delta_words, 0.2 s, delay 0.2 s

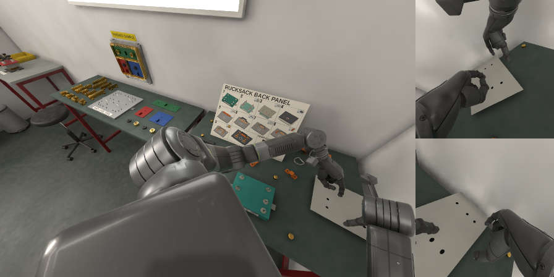R 519 547 86, 3 100 9, 96 0 -28, 47, tips 15 4 125, 15 89 125, 7 44 75, -10 40 66, -22 40 59. L 463 550 239, 4 98 -19, -84 13 53, 0, tips 33 -78 94, 29 -109 122, 5 -40 64, -10 -37 59, -22 -38 54. Base. Head 67 48. Camera 1474, 0 74 67, 100 0 0

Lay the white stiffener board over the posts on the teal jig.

R right 10 down 22 near 14 tipaway 1 cw 17 tipright 1 close 1t500501500m500500500r500500500l500500499 L right 83 down 25 away 30 tipnear 7 ccw 22t500499500i500500500r500500500l500500500 B500500500
